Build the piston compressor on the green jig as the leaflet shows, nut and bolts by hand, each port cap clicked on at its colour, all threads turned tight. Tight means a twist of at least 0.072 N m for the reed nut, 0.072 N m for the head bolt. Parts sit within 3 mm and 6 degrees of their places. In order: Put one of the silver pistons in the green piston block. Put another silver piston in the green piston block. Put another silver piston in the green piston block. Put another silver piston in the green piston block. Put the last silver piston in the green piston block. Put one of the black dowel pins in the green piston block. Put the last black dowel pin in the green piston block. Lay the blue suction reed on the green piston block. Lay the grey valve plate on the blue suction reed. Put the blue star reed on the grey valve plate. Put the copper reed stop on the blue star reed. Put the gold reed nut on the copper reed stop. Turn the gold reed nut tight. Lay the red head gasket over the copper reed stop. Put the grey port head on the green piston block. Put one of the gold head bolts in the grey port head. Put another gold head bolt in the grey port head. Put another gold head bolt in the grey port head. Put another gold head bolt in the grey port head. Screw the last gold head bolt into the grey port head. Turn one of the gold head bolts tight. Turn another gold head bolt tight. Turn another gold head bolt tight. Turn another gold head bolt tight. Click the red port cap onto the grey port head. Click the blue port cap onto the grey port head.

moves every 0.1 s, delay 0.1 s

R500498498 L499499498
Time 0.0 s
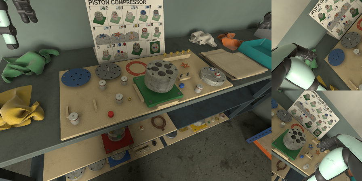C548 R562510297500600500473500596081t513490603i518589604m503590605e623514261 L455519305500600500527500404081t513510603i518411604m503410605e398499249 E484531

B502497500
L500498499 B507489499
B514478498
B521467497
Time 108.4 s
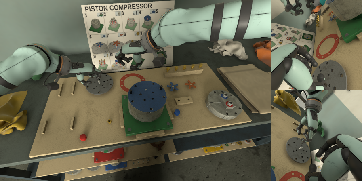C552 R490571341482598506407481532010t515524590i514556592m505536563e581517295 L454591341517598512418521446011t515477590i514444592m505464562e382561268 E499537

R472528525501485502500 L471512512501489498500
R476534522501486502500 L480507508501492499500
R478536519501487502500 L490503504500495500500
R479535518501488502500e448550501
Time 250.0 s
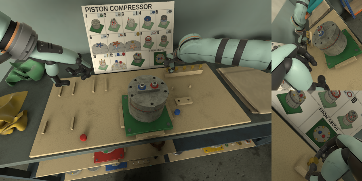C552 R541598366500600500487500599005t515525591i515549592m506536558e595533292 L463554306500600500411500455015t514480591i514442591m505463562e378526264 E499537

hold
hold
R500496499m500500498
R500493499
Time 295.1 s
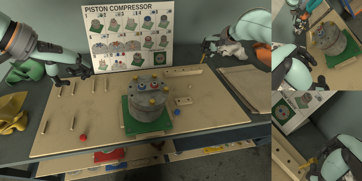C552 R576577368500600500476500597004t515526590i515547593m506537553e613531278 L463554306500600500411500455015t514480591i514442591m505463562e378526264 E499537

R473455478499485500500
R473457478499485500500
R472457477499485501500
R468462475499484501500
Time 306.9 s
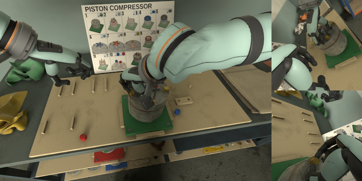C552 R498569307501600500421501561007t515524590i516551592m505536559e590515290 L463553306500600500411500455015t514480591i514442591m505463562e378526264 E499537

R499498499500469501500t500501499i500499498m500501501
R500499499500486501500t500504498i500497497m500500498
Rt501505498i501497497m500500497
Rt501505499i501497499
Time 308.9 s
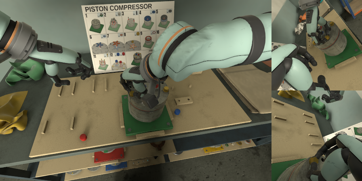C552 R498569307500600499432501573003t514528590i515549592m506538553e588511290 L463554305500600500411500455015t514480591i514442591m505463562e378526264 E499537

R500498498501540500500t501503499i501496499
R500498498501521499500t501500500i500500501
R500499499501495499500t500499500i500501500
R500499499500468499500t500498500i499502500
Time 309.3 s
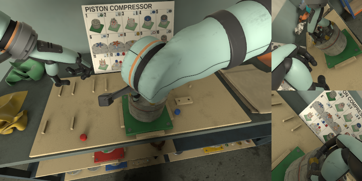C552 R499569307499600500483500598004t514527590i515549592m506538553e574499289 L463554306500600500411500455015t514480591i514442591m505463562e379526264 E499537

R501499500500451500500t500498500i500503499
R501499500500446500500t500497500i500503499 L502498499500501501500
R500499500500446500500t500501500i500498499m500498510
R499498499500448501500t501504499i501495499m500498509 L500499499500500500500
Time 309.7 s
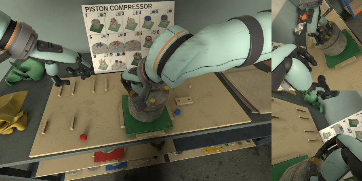C552 R498569307501600500428501569008t514524590i515552592m506538553e588512290 L463553305500600500411500455015t514480591i514442591m505463562e378526264 E499537

R499498500500460502500t501507498i501493498m500499505
R499498500500478502500t501508497i501493497m500500498
R500499499500504501500
R501499499499533500500m500500497
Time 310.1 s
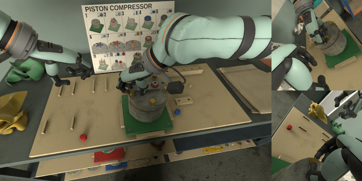C552 R498569307500600501402500518003t515527590i515549591m506536560e593523291 L463554306500600500411500455015t514480591i514442591m505463562e379526264 E499537

R502499498499549499500m500500497 L500498498
R501499498500554500500
R501499498501554500500m500500497
R501498498501552500500
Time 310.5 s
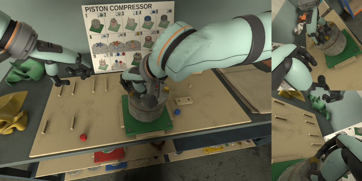C552 R498569307500600499432501573003t515528590i515549591m506536556e588511290 L463553305500600500411500455015t514480591i514442591m505463562e378526264 E499537

R501498499501540500500t500503499i500497499m500500499
R501498499501522500500t500499500i500499500m500500502
R500498499500496500500i500501500m500500502
R500499499500467499500t500498500i500502500
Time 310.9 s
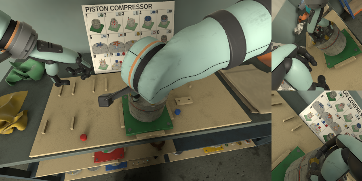C552 R499569307500600500483500599003t514527590i515549592m506536555e574498289 L463554306500600500411500455015t514480591i514442591m505463562e379526264 E499537

R501499500500451500500t500498500i500503499
R501499500500446500500t500498500
R500499500500446501500t500503499i500497499m500500506
R499499499500448501500t501507498i501494498m500500504
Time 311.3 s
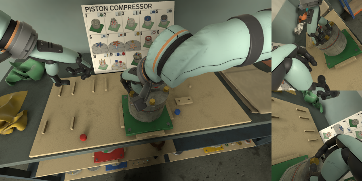C552 R498569307501600500427501569007t514524590i515552591m506536556e588512290 L463553305500600500411500455015t514480591i514442591m505463562e378526264 E499537

R499498500500460501500t501509497i501492497m500501500
R499498500500479501500t501507498i501494498m500500497
R500498499500505501500
R501499499499532500500m500500497
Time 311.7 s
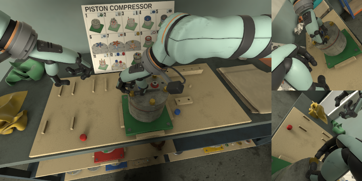C552 R498569307500600500402500518003t515527590i515549591m506537558e593522291 L463553305500600500411500455015t514480591i514442591m505463562e378526264 E499537

R501499499499549500500
R501499498500554500500m500500497
R501499498501553500500
R501499498501552500500
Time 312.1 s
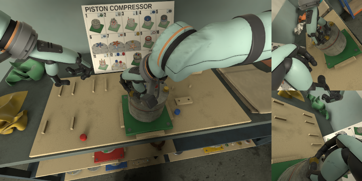C552 R498569307500600499432501573003t515528590i515549591m506537555e587510290 L463553306500600500411500455015t514480591i514442591m505463562e378526264 E499537

R501499499501540500500t500503499i501497499m500501500
R501498499501522499500t501500500i500499500m500500501
R501499499500496499500t501499500i500501500
R500499499499467499500t500498500i499502500
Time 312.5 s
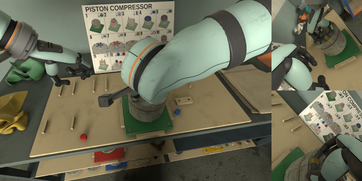C552 R499569307499600500483500599003t515527590i515549592m506537554e573498288 L463554306500600500411500455015t514480591i514442591m505463562e379526264 E499537

R501499500499450500500t500498500i500503500
R501499500500446500500t500498500
R500499499501446501500t500501500i501495500m499500508
R499498499500448501500t499500500i500495500
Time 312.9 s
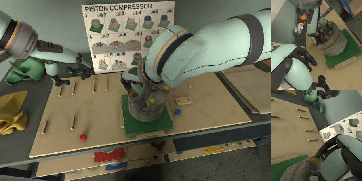C552 R498569307501600499428501569007t515525590i515552592m506536555e588511290 L463553305500600500411500455015t514480591i514442591m505463562e378526264 E499537

R499498500500460501500i500495500
R499499499500478501500t500502499i500499498m500501502
R500499499499505501500t501505498i501497497m500501498
R502499498499533500500t501509497i501494496m500500497
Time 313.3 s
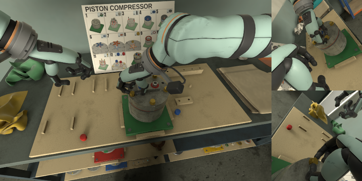C552 R498569307501600501402500518005t514525590i515548592m505536562e593521291 L463554305500600500411500455015t514480591i514442591m505463562e379526264 E499537

R502498498500549500500
R501498498500554500500m500500497
R501498497501554500500t501506498
R501498498501552500500m500500497
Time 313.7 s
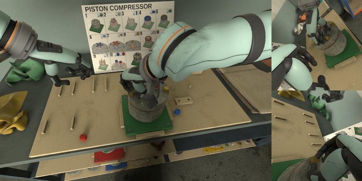C552 R498569307500600499432501573003t514527590i515549591m505536559e587509289 L463553305500600500411500455015t514480591i514442591m505463562e378526264 E499537

R500498498501540500500t501503499i501496499m500500499
R500498498501522500500t500500499i500501500m500500502
R500498498501496499500t500499500m500500502
R500499499500467499500t500498500i500502500
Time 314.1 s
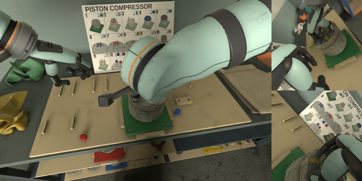C552 R499569307499600500483500599003t514527590i515549592m505537557e573497288 L463553305500600500411500455015t514480591i514442591m505463562e379526264 E499537

R501499500500451500500t500497500i500502499
R502499501500446501500i500502500
R500499500500446501500t501505500i499500500m500500504
R499499499500448501500t501505500i499500500
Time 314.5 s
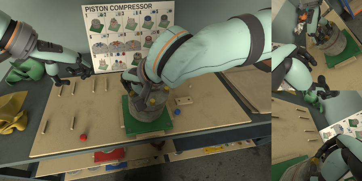C552 R498569307501600500421501561008t514524590i515552591m505537559e591514290 L463553305500600500411500455015t514480591i514442591m505463562e378526264 E499537

R499498499500460501500
R499498500500479501500t500499500i500499500
R499498500500492501500t500501498i501496498m500500499
Rt500505497i501494497m500500497
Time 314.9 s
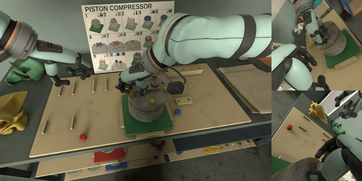C552 R498569307500600501401500517005t515526591i515552592m505536562e593521291 L463553305500600500411500455015t514480591i514442591m505463562e378526264 E499537

Rt500506497i501494497
Rt500507497i501495498m500500497
Rm500500497
R500499499500513499500
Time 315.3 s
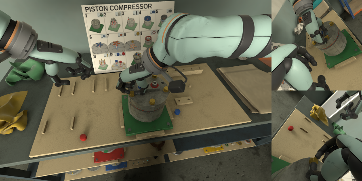C552 R498569307500600500401500516003t515527590i515549590m505536559e593521291 L463553305500600500411500455015t514480591i514442591m505463562e378526264 E499537

R501499499500535499500t500506498i500496499m500500497
R502499498500549500500
R502499498500554500500t502506498i501495498m500500497
R501499498500554500500i501494497
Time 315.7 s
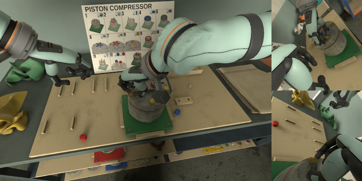C552 R498569307501600500418501557002t514528590i515549591m505536556e590512289 L463553305500600500411500455015t514480591i514442591m505463562e378526264 E499537

R501499498501552500500m500501498e454462496
R500499498501540500500t500503499i500497499m500501500
R500498498501521500500t499500500i500500501m500500501
R500499499500496499500t500499500i500501500
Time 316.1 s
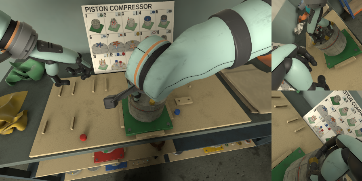C552 R499569307499600500478500597003t514527590i515549591m505537553e574497288 L463554306500600500411500455015t514480591i514442591m505463562e379526264 E499537

R500500499500468499500t500498500i500502500
R501499500500451500500i500503499
R502499500500446500500t500498500
R500499500500446500500t501503499i500498499m500500508
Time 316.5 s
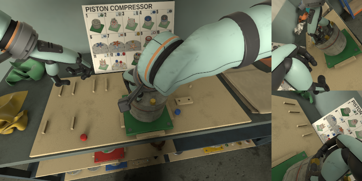C552 R498569307501600500444501583006t514525590i515551592m505537555e584505289 L463554306500600500411500455015t514480591i514442591m505463562e379526264 E499537

R499498499500448501500t501506498i500494498m500500506
R499498499500459502500t501509497i501492497m500500502
R499498500500478502500i501494498m500500497
R500499500499505500500
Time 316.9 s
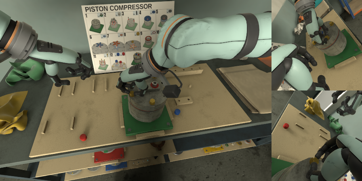C552 R498569307500600501402500520003t515527590i515549590m505536559e593519291 L463554305500600500411500455015t514480591i514442591m505463562e378526264 E499537

R501499499499533500500m500500497
R501499499500549500500
R501499498500554500500m500500497
R501499498500554500500
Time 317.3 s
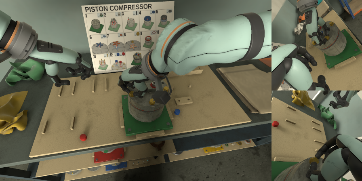C552 R498569307500600500418501558003t515528590i515549591m505536556e590511289 L463554306500600500411500455015t514480591i514442591m505463562e378526264 E499537

R501499498500552500500
R501498499501540499500t500503499i500497499
R501498499501521499500t501500500i500499500m500500501
R500499499500495500500t500499500i500501500
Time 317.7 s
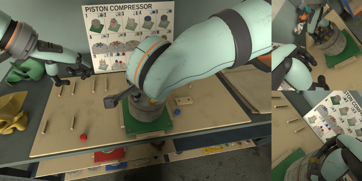C552 R499569307500600500478500598003t514528590i515549591m505536554e574497287 L463554306500600500411500455015t514480591i514442591m505463562e379526264 E499537

R500499500500467500500t500499500i500502500
R501499500500451499500t500498500i500503500
R501499500500446500500
R500499499500446501500t500501500i500495500m500500508
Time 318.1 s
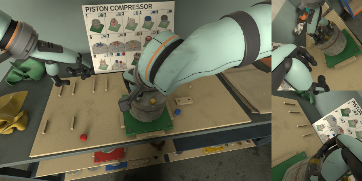C552 R498569307501600500443501582006t514526590i515551591m505536555e583505289 L463554306500600500411500455015t514480591i514442591m505463562e379526264 E499537

R499499499500448501500t500501500i500495500
R499498500500460501500t501500500i500495500
R500498500500479501500t500502499i500499499m500501501
R501499499500504501500t501505498i501498498m500501498
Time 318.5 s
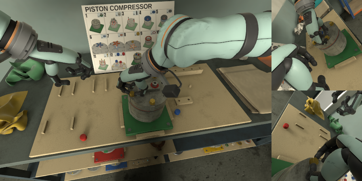C552 R498569307501600500402500520005t515525591i515548592m505536562e592519291 L463554305500600500411500455015t514480591i514442591m505463562e379526264 E499537

R502499498499532500500t500508497i501495496m500500497
R502499497499549500500m500500497
R501498497500554500500i501493497m500500497
R501498498501554500500t501506498m500500497
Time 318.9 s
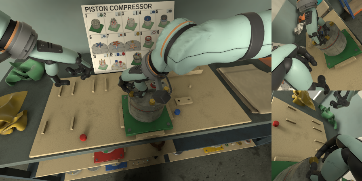C552 R498569307501600499418501557003t514528590i515549591m505537560e590510289 L463553305500600500411500455015t514480591i514442591m505463562e378526264 E499537

R500498498501553500500e452461495
R500498498501541500500t501503499i501496498
R500498498501521500500t500500499i500501500m500500502
R500499499501495499500t500499500m500500502
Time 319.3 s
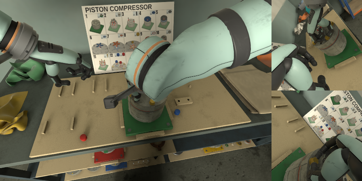C551 R499569307499600500481500598003t514527590i515549592m505537557e572495286 L463554306500600500411500455015t514480591i514442591m505463562e379526264 E499537

R500499499500468499500t500499500i500502500
R500499500500451500500t500498500i499503499
R501499500500446501500t500498500
R501498500500446501500t501504499i500497499m500500503
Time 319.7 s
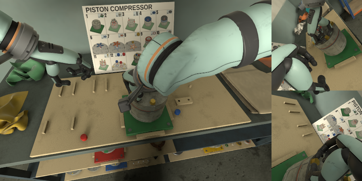C551 R498570307501600500443501582006t514526590i515551592m505537559e583504288 L463554306500600500411500455015t514480591i514442591m505463562e379526264 E499537

R499498500500448501500t501507498i501493498m500500501
R498498499500460501500t501509497i501491497m500500498
R499498499500479501500
R500499499499505501500
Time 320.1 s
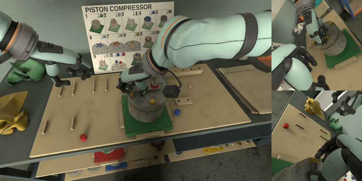C551 R498569307501600501403500523003t515527590i515549591m506537559e592516290 L463554306500600500411500455015t514480591i514442591m505463562e378526264 E499537

R501499499499532500500i501495497m500500497
R501499499500549499500t500506498i501496498
R501499498500554500500t500507497i501495497
R501499498500554501500i501494497m500500498
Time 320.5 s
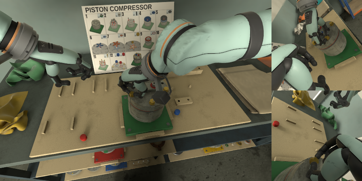C551 R498570308501600500425501566003t515528590i515550591m506537555e586505288 L463554306500600500411500455015t514480591i514442591m505463562e378526264 E499537

R501499499500552500500
R501498499501540499500t501503499i501497499m500500499
R500498499501522499500t500501500i500500501m500500501
R500499499501496499500t500499500i500501500
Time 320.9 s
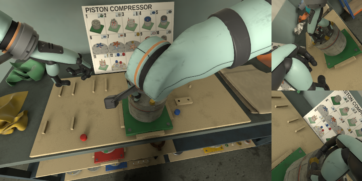C551 R499569307500600499477500597003t514528590i515550591m506537554e573495287 L463554306500600500411500455015t514480591i514442591m505463562e379526265 E499537

R500499500500467500500t500498500i499502500
R501499500499451500500t500498500i499503499
R502499500500446500500t500498500i500503500
R500499499500446501500t501501500i501495500m500500507
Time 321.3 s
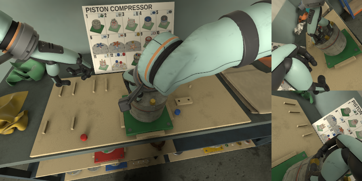C551 R498570307501600499435501576007t514525590i515552591m506537555e587507288 L463554306500600500411500455015t514480591i514442591m505463562e378526264 E499537

R499498499500448501500t501500500i501496500
R498498500500460501500i500495500
R499498499500478502500t500501499i500499499
R500499499500492501500t500504498i500498498m500500499
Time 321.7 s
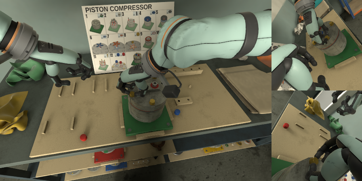C551 R498569307501600500403501523005t515525590i515549592m506536561e592516290 L463554306500600500411500455015t514480591i514442591m505463562e378526264 E499537

R501499499t500507497i501496497m500500497
Rt500507498
Ri501494498m500500497
Rt500507498m500500497
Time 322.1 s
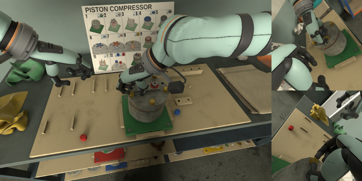C551 R498570307500600500401500516003t515527590i515549591m506537559e592518290 L463554306500600500411500455015t514480591i514442591m505463562e378526264 E499537

R500499499500512500500
R501499499500535500500i501494497m500500497
R502499498499550500500t501507497
R502499498500554500500e473463494
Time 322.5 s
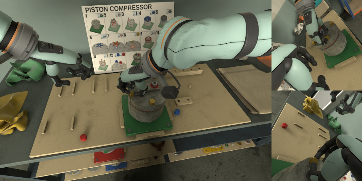C551 R498570308501600500413501549003t514527590i515549591m506537556e589508288 L463554306500600500411500455015t514480591i514442591m505463562e378526264 E499537

R501499498500553500500m500501498
R501498498500552500500
R501498498501540499500t501503499i501497499
R500498498502521499500t500501500i500500501m500499501
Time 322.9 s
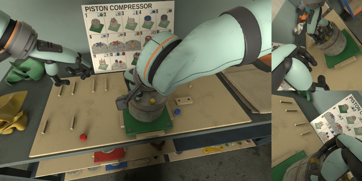C552 R499569307499600499473501596003t515527590i515549591m506538553e572493285 L463553305500600500411500455015t514480591i514442591m505463562e379526264 E499537

R500499498501495500500t500499500i500501500
R500499499500468500500t500498500i499502500
R501499500499451499500t500497500i500502499
R501499500500446500500t500497500i500502499
